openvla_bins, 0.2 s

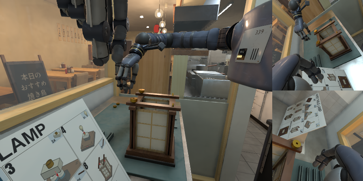R -34 -18 569, -10 98 17, -55 8 -83, 38, tips 15 20 124, 24 73 126, 6 74 126, -10 40 66, -21 40 59. L -31 -42 148, -2 97 25, -5 24 -97, 20, tips 15 -29 124, 24 -65 125, 6 -64 125, -10 -40 66, -21 -39 60. Base. Camera 380, 2 -97 -24

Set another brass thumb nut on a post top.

118 126 164 120 139 136 101 128 128 128 128 128 128 128 128 128 128 128 128 128 128 128 128 128 128 128 128 128 54 128 128 128 128 128 128 128 128 128 128 128 128 128 128 128 128 128 128
